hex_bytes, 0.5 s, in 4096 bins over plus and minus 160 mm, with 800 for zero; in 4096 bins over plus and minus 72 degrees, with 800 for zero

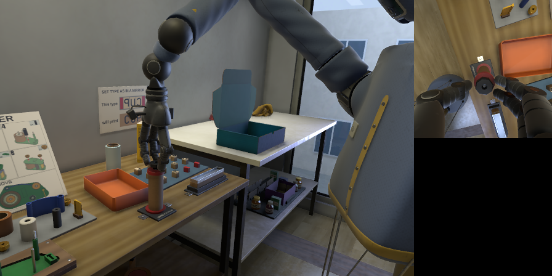R -133 275 788, 0 100 0, -56 0 83, 45, tips 0 -34 176, 15 33 178, -15 33 178. Camera 438, 1 25 97, 100 -5 0

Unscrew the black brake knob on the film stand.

82780C7FE8027FEE12B48800800800800800800800800800
